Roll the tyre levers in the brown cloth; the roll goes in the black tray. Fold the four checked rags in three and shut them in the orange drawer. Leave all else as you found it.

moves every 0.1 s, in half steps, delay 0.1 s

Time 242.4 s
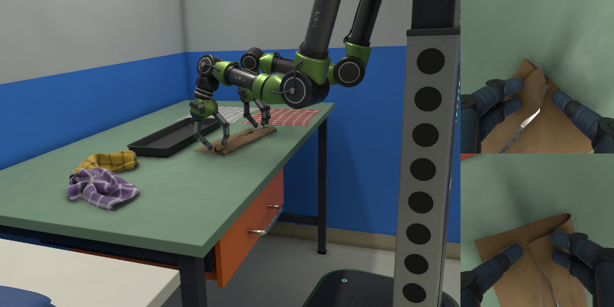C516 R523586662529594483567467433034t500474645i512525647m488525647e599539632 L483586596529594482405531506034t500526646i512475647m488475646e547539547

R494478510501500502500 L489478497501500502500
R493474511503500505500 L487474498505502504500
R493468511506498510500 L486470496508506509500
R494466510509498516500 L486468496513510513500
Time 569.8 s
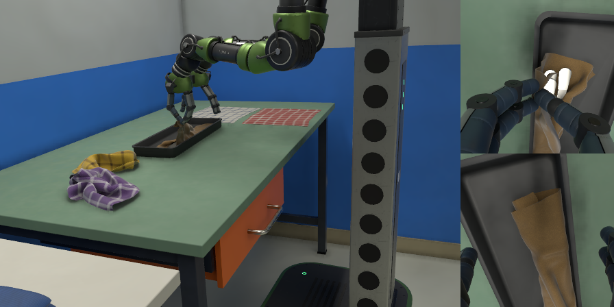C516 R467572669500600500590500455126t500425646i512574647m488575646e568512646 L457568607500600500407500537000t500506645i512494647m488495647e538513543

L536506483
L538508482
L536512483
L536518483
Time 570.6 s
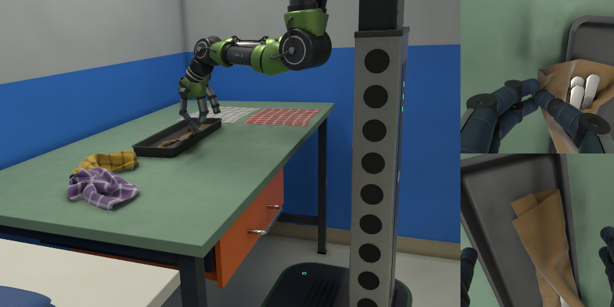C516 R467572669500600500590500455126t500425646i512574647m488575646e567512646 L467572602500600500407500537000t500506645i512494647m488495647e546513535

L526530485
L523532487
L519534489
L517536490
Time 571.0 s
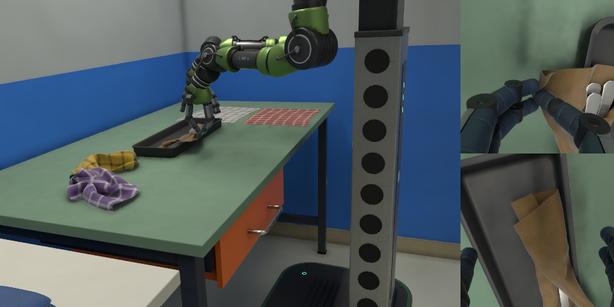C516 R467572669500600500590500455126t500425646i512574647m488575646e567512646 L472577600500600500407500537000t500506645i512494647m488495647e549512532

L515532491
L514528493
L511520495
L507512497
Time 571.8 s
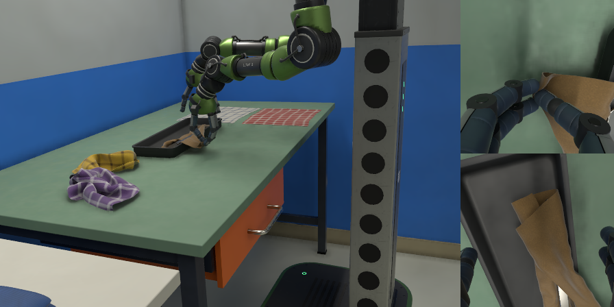C516 R467572669500600500590500455126t500425646i512574647m488575646e567512646 L475584598500600500407500537000t500506645i512494647m488496647e550512530

hold
R501498497t500504500i500496500m500495500 L502498499
R500498496t500512500i500488500m500487500 L499496498
R498498490500498500500t500511500i500488500m500488500 L499492498
R497498484t500511500i500489500m500488500 L497488499
R494498478500496500500t500511500i500489500m500488500 L496482500
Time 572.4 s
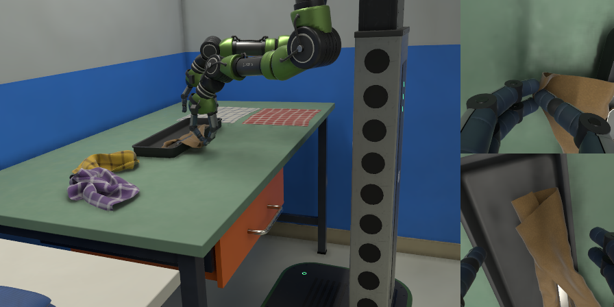C516 R466572668500600500590500456106t500438646i512561647m488560647e567512646 L474583598500600500407500537000t500506645i512494647m488495647e550512530

R494498472t500511500i500489500m500488500 L494478501
R491498471500496500500t500510500i500489500m500488500 L492474502
R490496469t500510500i500489500m500488500 L491474500
R490496469501496502500t500510500i500489500m500488500 L489474501
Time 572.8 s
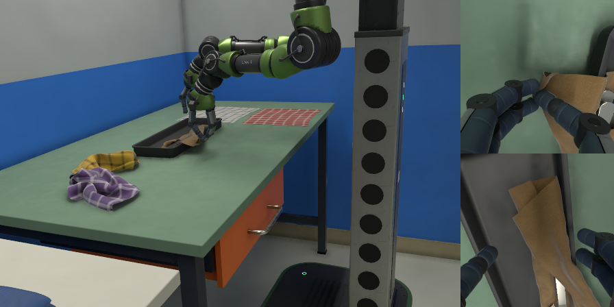C516 R465572664500600500591500457082t500449646i512549647m488547647e566512646 L473580598500600500407500537000t500506645i512494647m488495647e550512531

R492498468501496502500t500511500i500489500m500488500 L487474501
R492498468500496500500t500511500i500488500m500488500 L486476502
R491498467t500511500i500489500m500495500 L486476502
R492498468500496500500t500505500i500495500m500495500 L484478503
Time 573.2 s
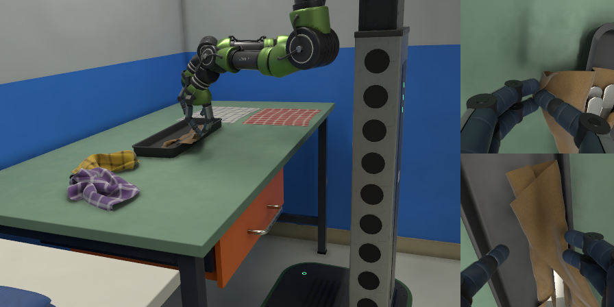C516 R463572659500600500591500459055t500463646i512535647m488533647e566511645 L471576599500600500407500537000t500506645i512494647m488495647e549512532

R493500470m500499500 L482478504
R494500472t500505498i500496499m500494499 L484480503
R493498477500498500500t500502500i500499500m500499500 L486482504
R496498482t500505499i500496499m500497499 L492488502
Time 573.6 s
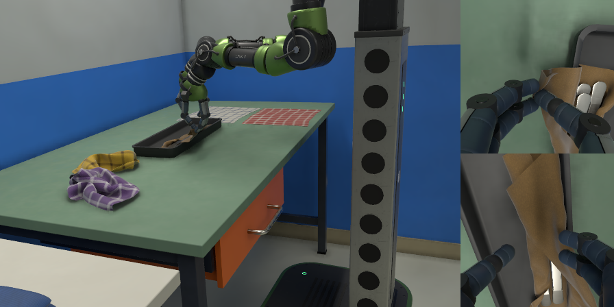C516 R462572654500600500592500461044t500468645i512530647m488529646e564511644 L468573599500600500407500537000t500506645i512494647m488495647e548512534

R499498487t500500501i500500501m500501500 L495492503
Ri500501500
Rt500499500i500501500 L500496500
hold
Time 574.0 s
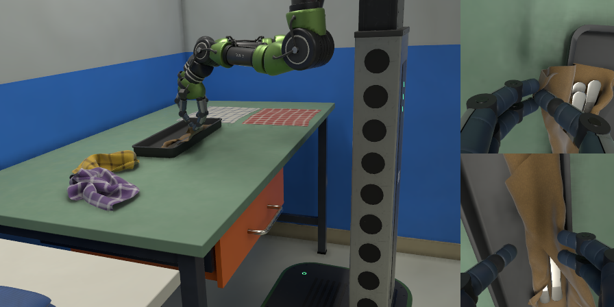C516 R461572652500600500592500461043t500469646i512530647m488530646e563511644 L467572600500600500407500537000t500506645i512494647m488495647e547512535

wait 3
L500498500
R501498502 L496496500
R500498504 L489494501
R499500507 L482492500
R500500509 L474488501
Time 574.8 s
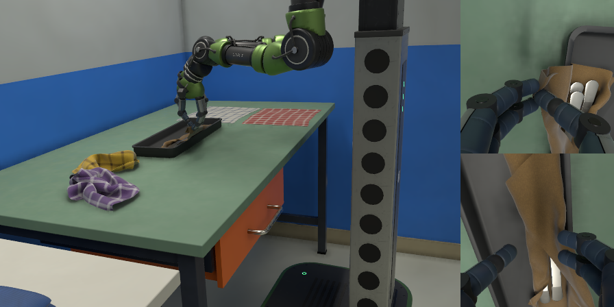C516 R461572652500600500592500461043t500469645i512530647m488530646e563511644 L465571600500600500407500537000t500506645i512494647m488495647e546513535

R501500511 L470486501
R499500512 L466486503
R499500512 L461486503
R498500510 L459488502
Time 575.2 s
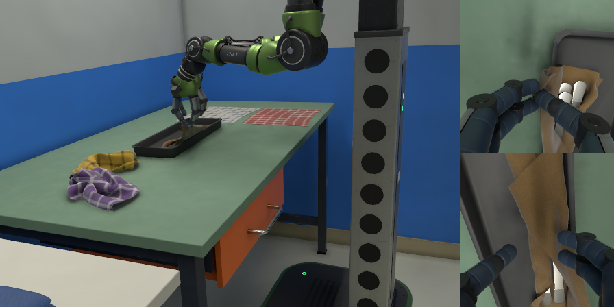C516 R460572654500600500592500461043t500469645i512530647m488530646e563511644 L460569600500600500407500537000t500506645i512494647m488495647e544513538

R498500510 L459490502
R497500508 L459492502
R497498508 L461494501
R498498505 L465494501
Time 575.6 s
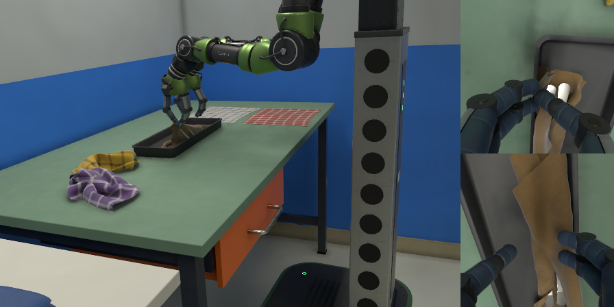C516 R460572656500600500592500461043t500469645i512530647m488530646e562511644 L453568600501600500407500537000t500506645i512494647m488495647e540513542

R498498505 L471496500
L478494501
L487496500
hold
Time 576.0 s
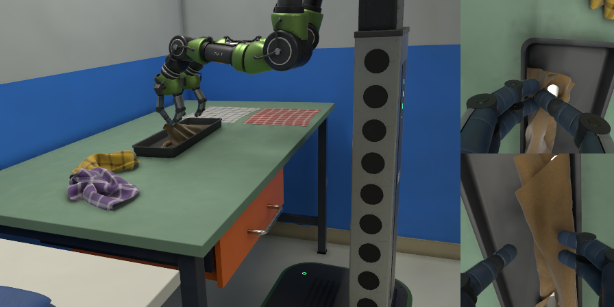C516 R459572657500600500592500461043t500469645i512530647m488530646e562511645 L448568601501600500407500537000t500506645i512494647m488495647e536513544

hold
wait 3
R502500499t500505500i500495500m500496500
R501502497
R501506493t500505500i500495500m500496500
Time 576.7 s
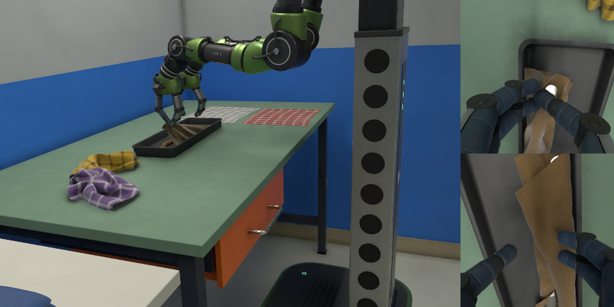C516 R459572657500600500592500461042t500470645i512529647m488529646e562511645 L448567601500600500407500537000t500506645i512494647m488495647e535513545

R500510487t500501500i500499500m500500501
R502514481t500505499i500496499m500496500
R501518478t500501500i500499500m500498500
R501520475t500504499i500497499m500497499
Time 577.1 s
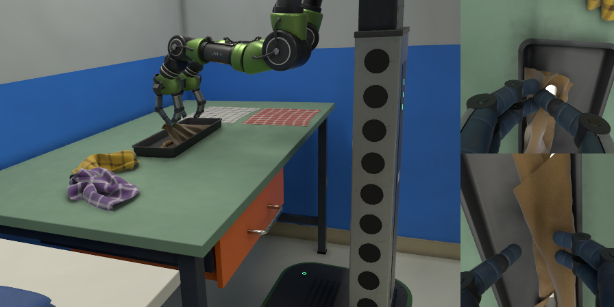C516 R459574655500600500592500461033t500475645i512525646m488526647e561511644 L448567601500600500407500537000t500506645i512494647m488495647e535513545

R501522473t500499500i500500501m500499500
R501524473
R500524476t500498501
R502528481
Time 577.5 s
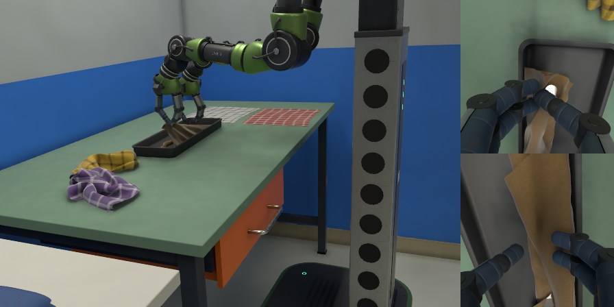C516 R459577651500600500592500461030t500477645i512523647m488523646e561510643 L448567601500600500407500537000t500506645i512494647m488495647e535513545

R503528488
R503528492
R502524495
R501518497
